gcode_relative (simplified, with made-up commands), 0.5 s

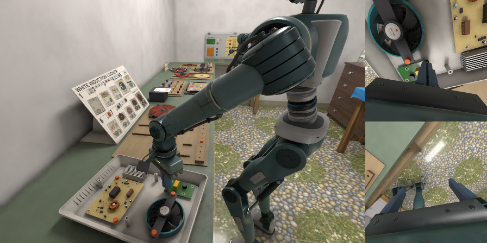R 378 -282 982, 0 0 -100, 0 -100 0, 110. L 191 564 823, 1 0 -100, 99 -15 1, 2. Base. Camera -131 849 1275, 58 -66 -47, -75 -66 -1

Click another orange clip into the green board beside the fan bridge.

T2 G91 G1 X0.2 Y-0.1 Z-16.4 A0.0 B0.0 C0.0 S6.2
